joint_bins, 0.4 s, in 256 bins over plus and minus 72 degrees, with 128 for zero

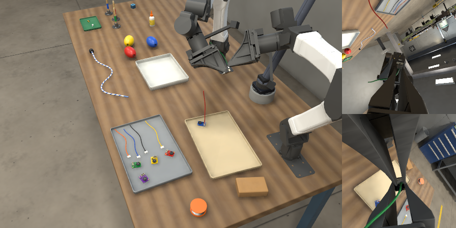R joints 47 7 91 46 48 81, 228 90 246, -18 77 -61, 43 62 66, 21. L joints 92 -33 124 36 158 -7, 212 91 263, 91 -33 -23, 40 63 66, 11. Camera 643 844 834, -21 -70 -68, -95 30 -2

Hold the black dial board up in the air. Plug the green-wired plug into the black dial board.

128 128 128 127 128 128 55 128 128 129 129 128 129 23
